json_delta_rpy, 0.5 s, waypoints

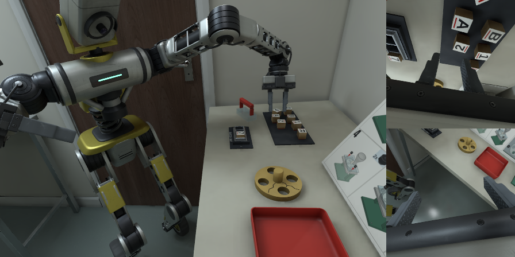R 370 -183 270, 19 77 -61, 93 6 36, 110. L 388 488 84, 27 -32 -91, 74 67 -1, 38. Camera 802 -188 452, -72 49 -49, 61 78 -11

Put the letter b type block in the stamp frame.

{"right": {"position": {"x": 0.1, "y": 0.3, "z": -0.1}, "rotation": {"roll": -0.1, "pitch": 0.0, "yaw": -0.1}}, "left": {"position": {"x": 17.9, "y": 67.9, "z": -22.4}, "rotation": {"roll": 0.2, "pitch": -0.7, "yaw": -1.1}}}
